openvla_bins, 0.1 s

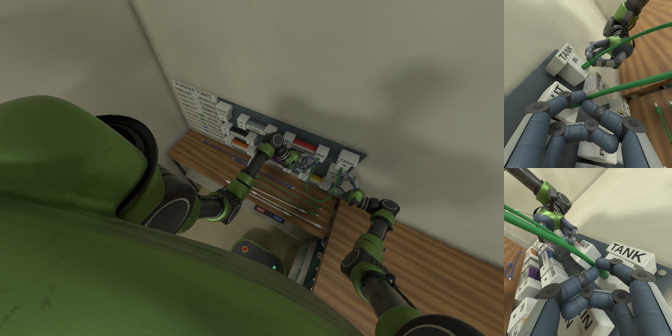R 400 35 777, -56 -82 10, 67 -52 -54, 0, tips 0 6 139, 12 19 146, -12 -19 99. L 292 -18 799, 97 16 17, -22 91 35, 0, tips 0 0 139, 12 -12 144, -12 22 98. Base. Camera 1795, 0 -49 -87

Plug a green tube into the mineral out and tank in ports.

128 128 128 128 128 128 0 128 111 136 128 145 132 128 128 128 128 128 128 128 128 128 0 128 128 128 128 128 128 128 128 128 128 128 128
